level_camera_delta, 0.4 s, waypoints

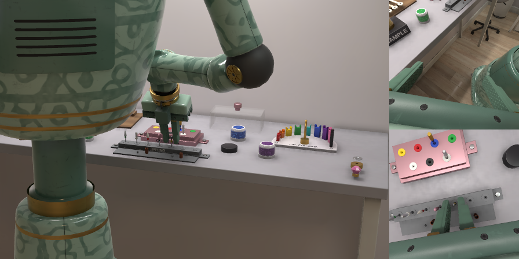R -49 512 1512, 10 93 36, 96 0 -27, 15. L -467 493 1423, 73 63 27, 18 20 -96, 110. Base. Camera 554, 1 31 95, 100 -2 0

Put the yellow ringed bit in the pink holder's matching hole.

R500500500500500500490 L500500500 B500500500
